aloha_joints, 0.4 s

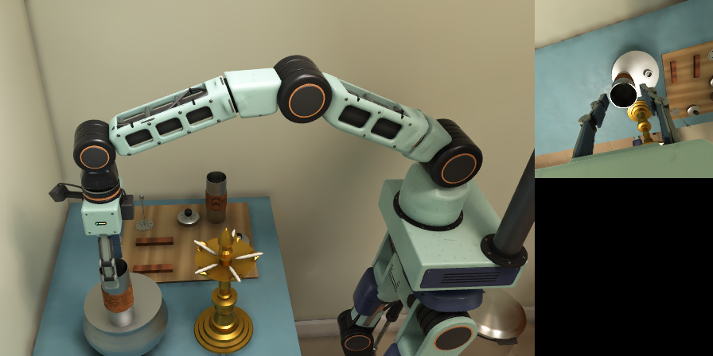R joints -7 58 2 51 -1 71 7, 691 91 267, 0 1 -100, 3 -100 -1, 70. Torso joints 452. Base. Camera 511 828 1053, -12 -78 -61, -99 10 6
[-0.121, 1.011, 0.032, 0.892, -0.023, 1.233, 0.116, 0.51, 0.452, 0.000, 0.000, 0.000]

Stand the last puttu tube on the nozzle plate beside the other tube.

[-0.053, 0.856, 0.019, 1.062, -0.010, 1.216, 0.103, 0.51, 0.452, 0.000, 0.000, 0.000]
